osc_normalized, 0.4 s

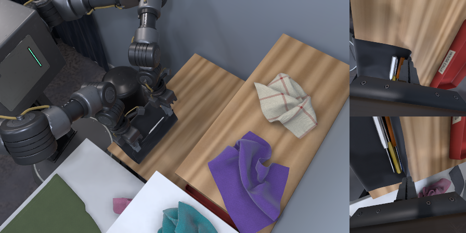R 537 4 873, 33 -6 -94, 92 -18 34, 2. L 577 187 873, 33 -6 -94, 92 -18 34, 2. Base. Camera 858 -269 1842, -23 41 -88, 90 44 -3

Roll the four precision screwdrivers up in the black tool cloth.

[-0.004, -0.002, 0.000, 0.000, 0.000, 0.000, 0.95, 0.000, 0.000, 0.000, 0.000, 0.000, 0.000, 0.95, 0.000, 0.000, 0.000]
